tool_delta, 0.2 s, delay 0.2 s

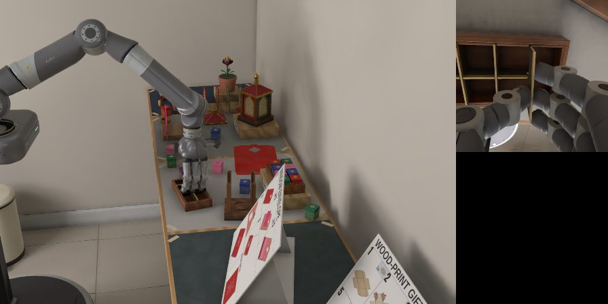R -127 1014 1775, -3 99 -16, 35 -14 -93, 0, tips 0 -12 175, 30 9 177, 0 8 178, -30 9 177. Base. Camera 1087, 0 45 89, 100 0 0

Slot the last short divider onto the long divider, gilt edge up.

R502499508499500500500t500510496i500495498m500493497r500496498
